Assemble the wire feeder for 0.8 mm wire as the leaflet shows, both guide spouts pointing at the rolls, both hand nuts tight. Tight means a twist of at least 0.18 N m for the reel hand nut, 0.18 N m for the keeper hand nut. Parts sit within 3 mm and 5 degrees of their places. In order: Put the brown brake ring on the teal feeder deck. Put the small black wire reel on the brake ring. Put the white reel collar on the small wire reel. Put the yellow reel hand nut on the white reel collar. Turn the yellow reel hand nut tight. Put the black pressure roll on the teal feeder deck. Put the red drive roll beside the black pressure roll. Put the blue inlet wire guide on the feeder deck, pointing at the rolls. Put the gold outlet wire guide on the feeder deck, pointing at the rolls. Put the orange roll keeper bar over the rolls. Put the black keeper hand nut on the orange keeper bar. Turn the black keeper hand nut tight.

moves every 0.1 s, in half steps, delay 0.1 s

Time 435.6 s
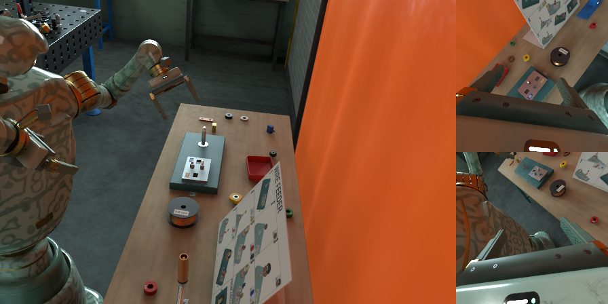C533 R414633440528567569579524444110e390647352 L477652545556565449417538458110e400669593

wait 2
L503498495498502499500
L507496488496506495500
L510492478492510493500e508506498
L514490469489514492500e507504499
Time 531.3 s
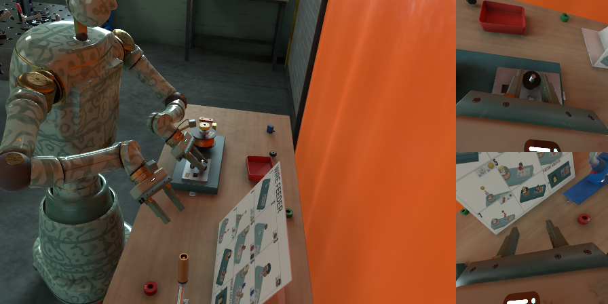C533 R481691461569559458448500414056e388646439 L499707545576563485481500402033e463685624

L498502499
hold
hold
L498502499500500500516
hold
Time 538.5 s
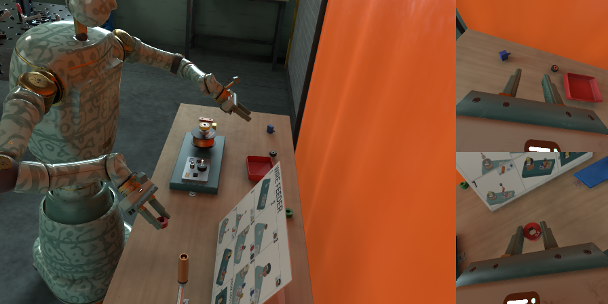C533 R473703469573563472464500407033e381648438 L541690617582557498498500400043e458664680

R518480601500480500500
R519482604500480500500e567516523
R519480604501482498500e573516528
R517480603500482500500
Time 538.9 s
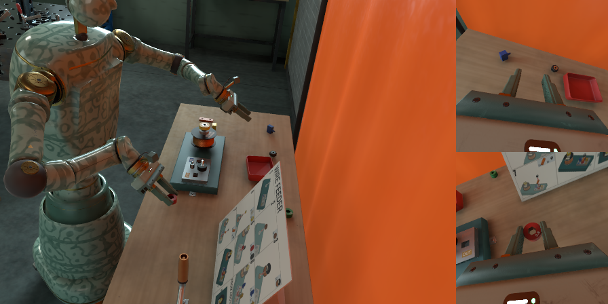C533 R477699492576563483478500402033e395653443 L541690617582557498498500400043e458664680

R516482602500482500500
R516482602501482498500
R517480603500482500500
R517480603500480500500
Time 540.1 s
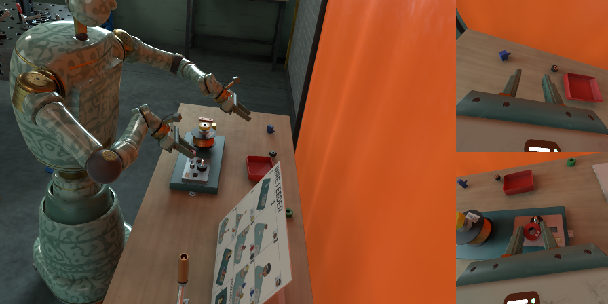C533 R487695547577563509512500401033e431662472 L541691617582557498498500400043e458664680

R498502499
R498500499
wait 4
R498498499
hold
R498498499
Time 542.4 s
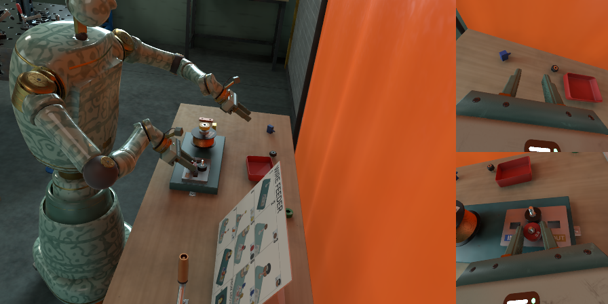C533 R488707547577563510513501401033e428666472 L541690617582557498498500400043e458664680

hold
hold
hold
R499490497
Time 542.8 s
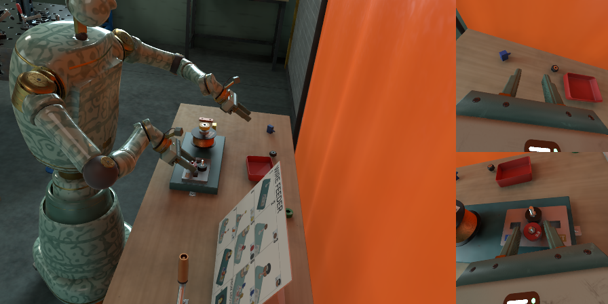C533 R488707547577563510513501401047e428666472 L541690617582557498498500400043e458664680

R500468496
R499444486500504500500
R497430464500510500500
R495436438500514500500
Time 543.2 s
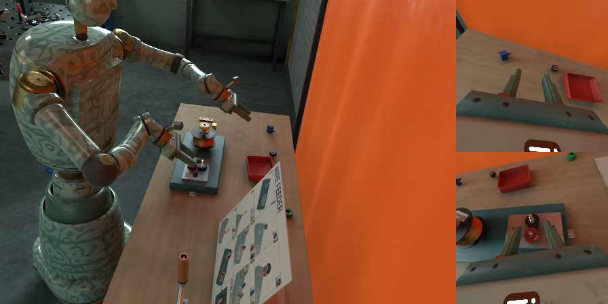C533 R488699544577563509511501401047e429664470 L541690617582557498498500400043e458664680

R493450417501518498500
R492462405501522498500 L503502504500496500500
R492466402499522497500 L512504511500486500500
R492468400498522499500 L524508520500478500500
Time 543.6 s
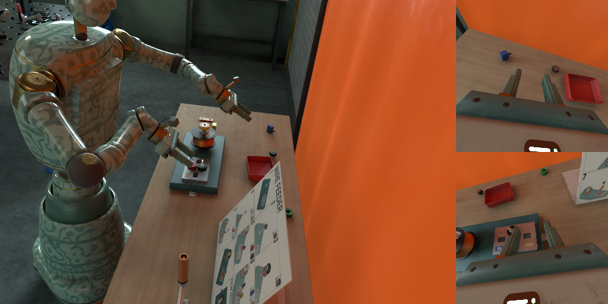C533 R487688526578562498497501400047e423657460 L541691618582557500500500400043e458664680

R493468399498524499500 L531512526500470500500
R492468400499524497500 L534514530500466500500
R492468402499522497500 L533514531500464500500
R490468401500522500500 L535514532500462500500
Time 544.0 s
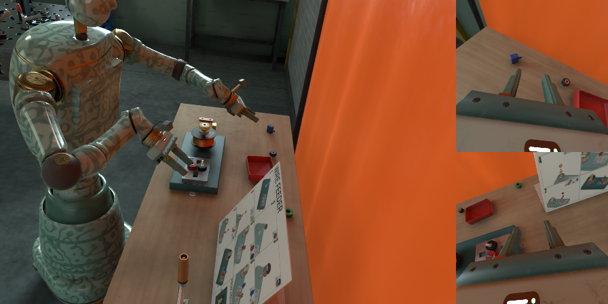C533 R485682504578561484480501402047e411651449 L549694623580557519523500403043e461668673

R490468401500522500500 L535514532500462500500
R492466402499524497500 L533514531500464500500
R490468401498524499500 L533514531500464500500
R491468404498522499500 L533514531502464501500
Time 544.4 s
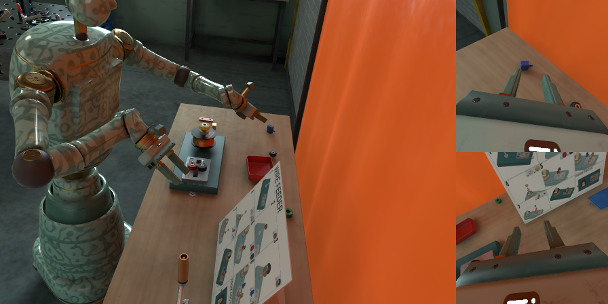C533 R483675482575560471463501407047e399645442 L556697631571557540549500413043e466671662

R490470408498520499500 L532514529500464500500
R492476423498518499500 L526512523500470500500
R494482444498512499500 L518508517500480500500
R495486468501508498500 L510502510500488500500
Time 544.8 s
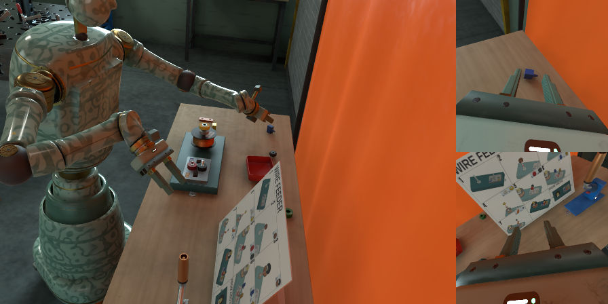C533 R481669464570559460451500413047e389641439 L563700636559557556569500427043e471671649

R495494488 L503500504500494500500
R497498496
hold
hold
hold
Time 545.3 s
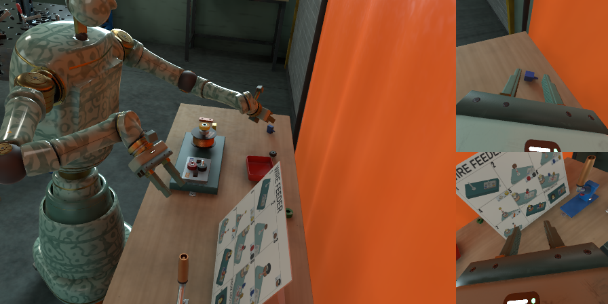C533 R480668461569559459449501414047e387640438 L564700637557557559572500430043e473670646

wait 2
R501500503
hold
R499500502
Re502494501
hold
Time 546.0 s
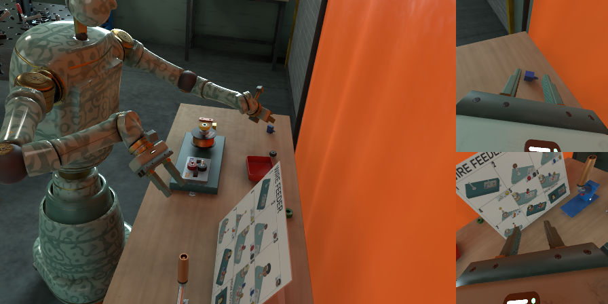C533 R481668461569559459449501414047e387640438 L564700637557557559572500430043e473670646

L501500503
L508512511
L516524520
L524536527
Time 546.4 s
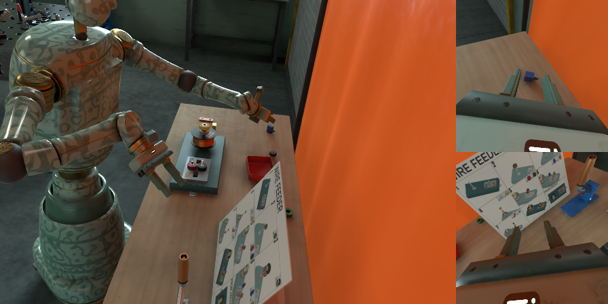C533 R481668461569559459449501414047e387639438 L565701638557557559572500430043e473669646

L526542528
L517538518
L505532507
L500518500
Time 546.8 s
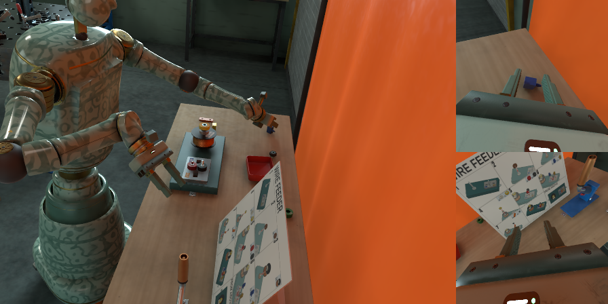C533 R481668461569559459449501414047e387639438 L570710643557557559572500430043e474668643

hold
hold
L499498502500500500460
L499500502500500500460
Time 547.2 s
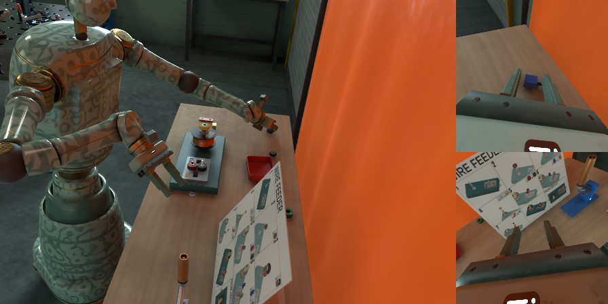C533 R481668461569559459449501414047e387639438 L570712643557557559572500430043e474669642

L498500499500500500460
L498498499500500500490
L500498500500500500490
L499498502500500500490
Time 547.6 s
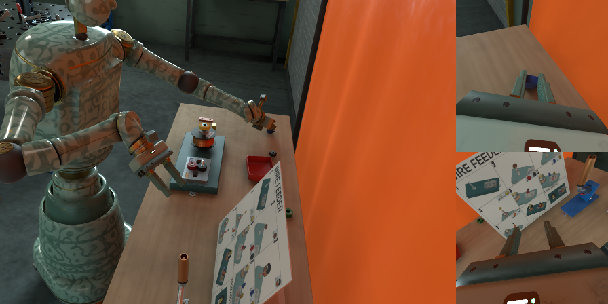C533 R481668461569559459449501414047e387639438 L570712643557557559572500430023e474669642

hold
hold
L500500500
hold
hold
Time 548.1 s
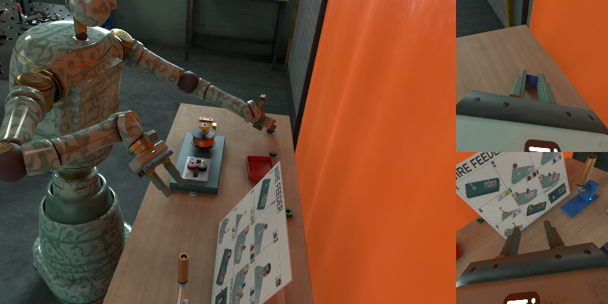C533 R481668461569559459449501414047e387639438 L570712644557557559572500430023e474669642

hold
L488476501
L478454499
L475450500e494498540
L479458500
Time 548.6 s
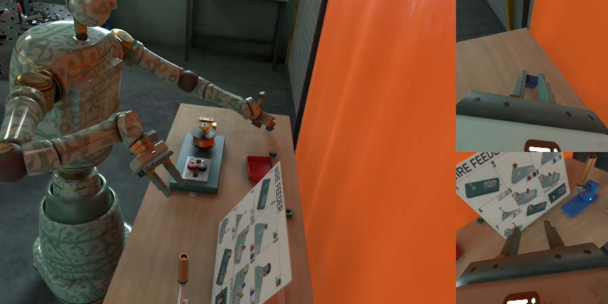C533 R481668461569559459449501414047e387639438 L568708643557557559571500430023e473669646

L488476501
hold
hold
L500498500
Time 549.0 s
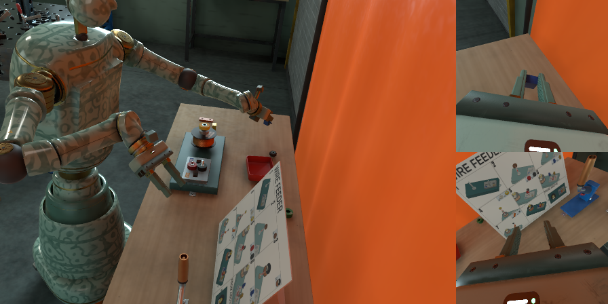C533 R481668461569559459449501414047e387639438 L565702643557557559572500430023e472669650

hold
B497494506
B492484516
B487474527
B484467535
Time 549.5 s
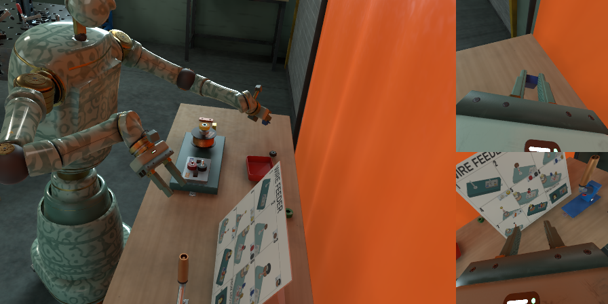C533 R481668462570559460451500413047e388640436 L562703645555558560573500432023e468669650

B482463539
B481462540
B482464538
B485469532
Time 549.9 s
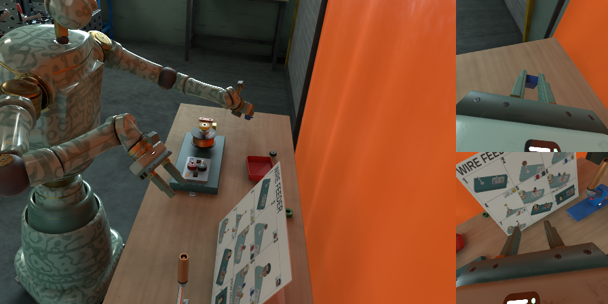C533 R482668462574559469461501408047e393639426 L541702653548557566580500441023e448669648

B489478523
B494489512
hold
hold
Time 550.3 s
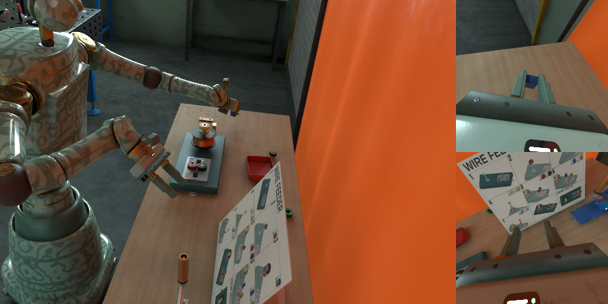C533 R483668461576559474468501405047e396639420 L527702657544557569585500447023e435669645

hold
hold
hold
hold
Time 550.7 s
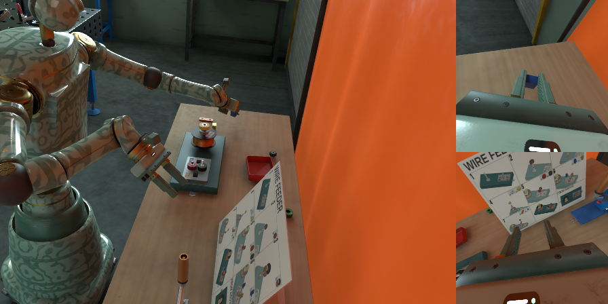C533 R483668462576559474468501405047e396639420 L527702657543557569585500447023e435669645

L500496500
L499474497
L499450490500504500500
L497440464500512500500
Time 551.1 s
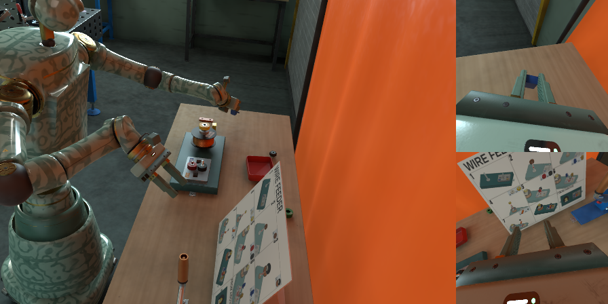C533 R483668462576559474468501405047e396640420 L527699657544557569584500446023e436668645

L495442434500518500500
L494460410500524500500
L493480396500530500500
L491492391500532500500
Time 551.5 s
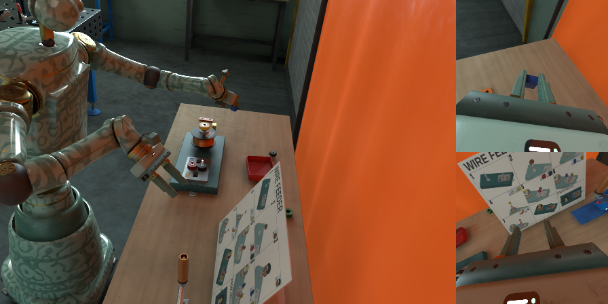C533 R483668462576559474468501405047e396639420 L526688641554558561575500434023e435668645

L489494390498532499500
L485492389498534499500
L479492391500534500500e503506486
L474494393500532500500
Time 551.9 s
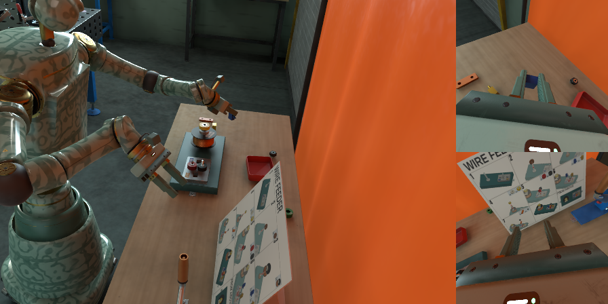C533 R483668462576559474468501405047e396640420 L523687616568558545556500417023e435672641

L469492394498532499500
L462492398497534501500
L457492399499534502500
L450492400500532500500
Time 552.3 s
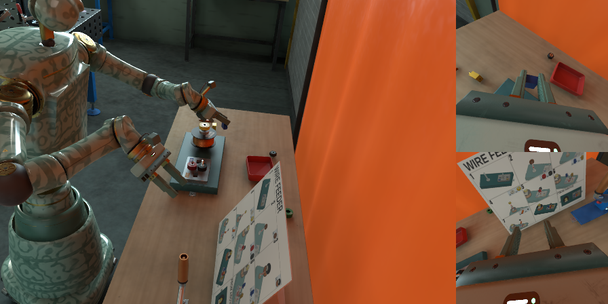C533 R483668462576559474468501405047e396639420 L516686593577558527533499406023e436674638

L445492404498532499500
L442492405500532500500
L443496408500532500500
L445516413499530502500
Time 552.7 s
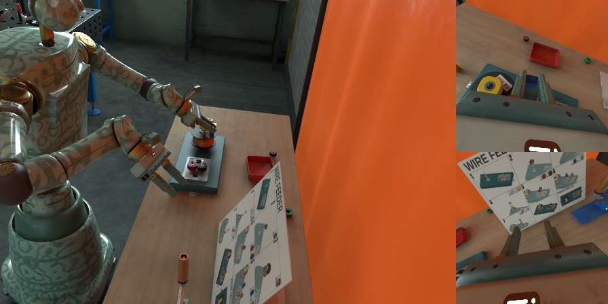C533 R483668462576559474468501405047e396639420 L503684571581558507509500400023e436677633

L452536424499526502500
L470550454498516499500
L485556481
L496544495500502500500
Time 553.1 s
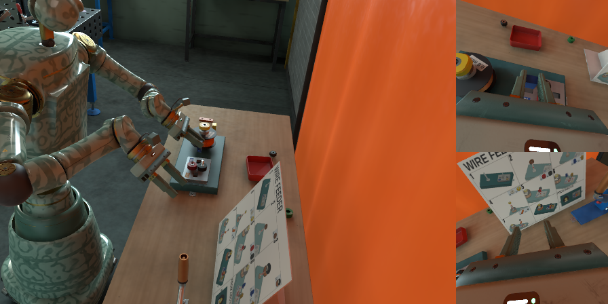C533 R483668462576559474468501405047e396639420 L495693558581558494493499400023e434680629

L500526500
L499512502
hold
hold
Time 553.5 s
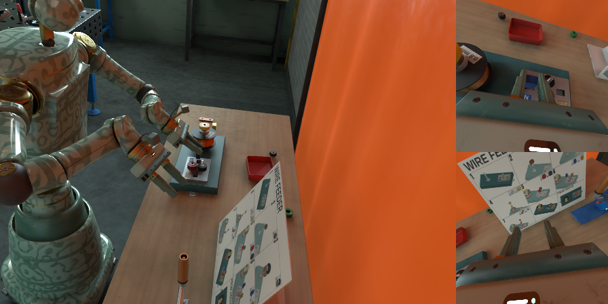C533 R483668462576559474468501405047e396639420 L495698558581558494493499400023e433682630

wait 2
L500504496
L502508492
L501510494
L500512496
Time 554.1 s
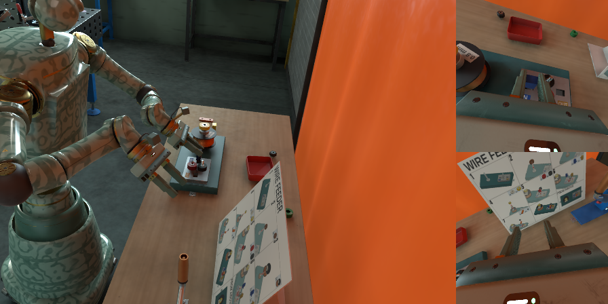C533 R483668462576559474468501405047e396639420 L495699557581558494493499400023e433682629

L499514497
L498516499
L499518502503500499500
L500518500
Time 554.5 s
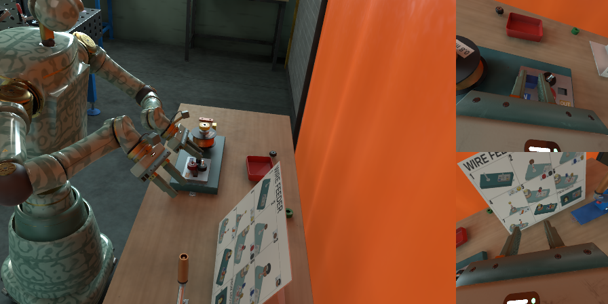C533 R483668462576559474468501405047e396639420 L495703556581558494493500400023e432683629

hold
hold
hold
L499502502499500502510
hold
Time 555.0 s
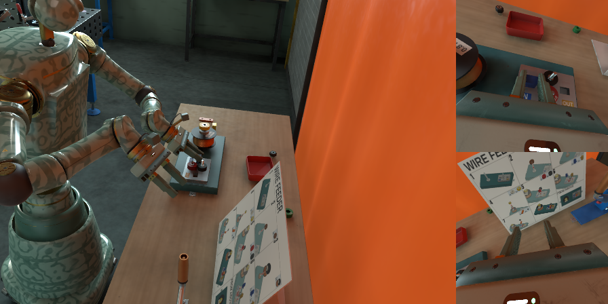C533 R483668462576559474468501405047e396639420 L495705556582558494493501400023e432683629

L500500500
hold
L493486501
L486464501
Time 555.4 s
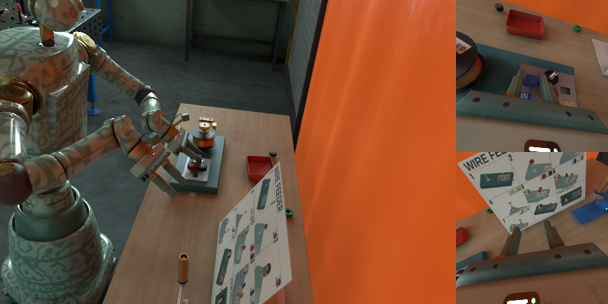C533 R483668462576559474468501405047e396640420 L495705556581558494493500400033e432683629

L476440507
L465420518
L460424540501498498503e498496521
L461442568e486496547
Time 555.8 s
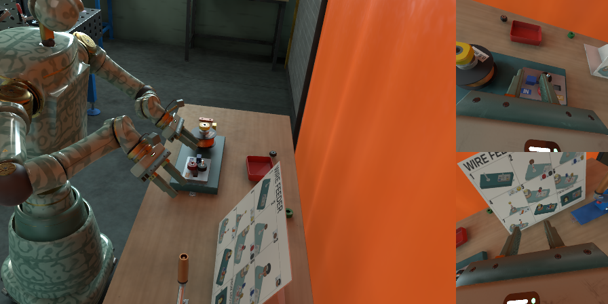C533 R483668462576559474468501405047e396639420 L489691559581558494493500400033e432683629

L468466589500496500500
L473492601500496500500
L481508606501496498500
L491512609501494498500
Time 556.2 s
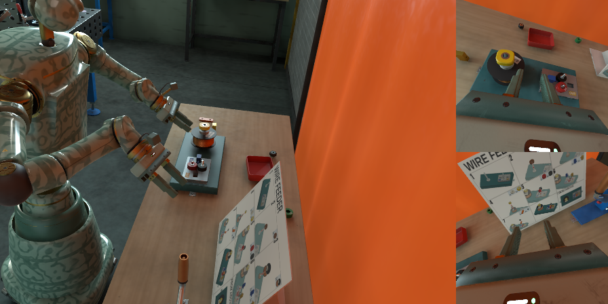C533 R483668462576559474468501405047e396639420 L482686579582558496495500400036e426682644

L501514607500494500504
L512514604
L524514602502496501500
L537512600
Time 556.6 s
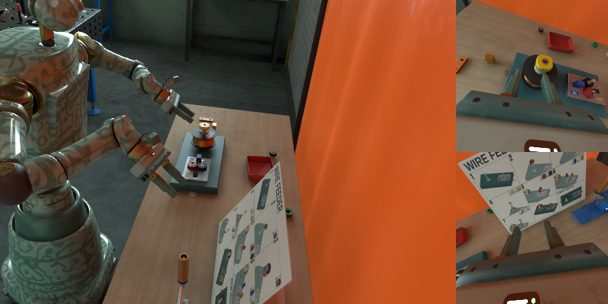C533 R483668462576559474468501405047e396639420 L484689602582557498498500400040e414672667

L546512595500496500503
L550512593500496500500
L548518587500496500500
L546526579500496500500
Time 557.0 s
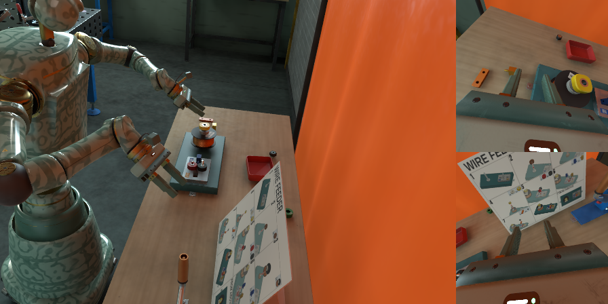C533 R483668462576559474468501405047e396639420 L494692623582558501501500400043e405660679

L534534559
L516540529
L503532506
L498514499
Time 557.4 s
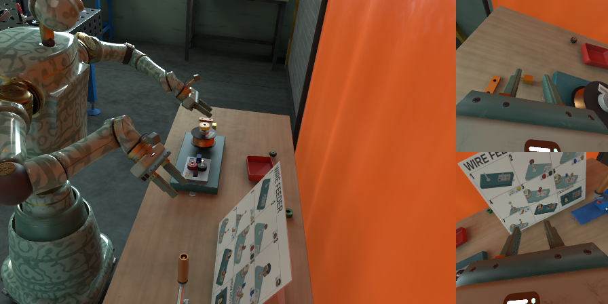C533 R483668462576559474468501405047e396639420 L501700634582558502502500400043e402658681

L498504499
L498500499
hold
hold
L511512501
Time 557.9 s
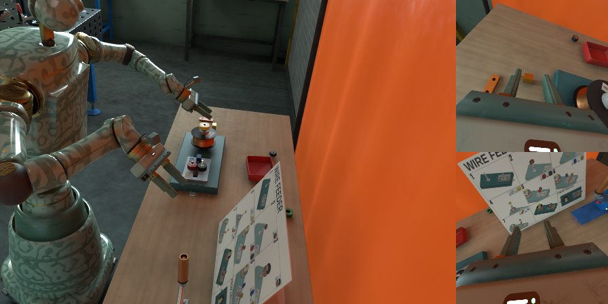C533 R483668462576559474468501405047e396639420 L500701634582558502502500400043e402659681

L523526503498498499500
L530540503
L529546502
L517540502
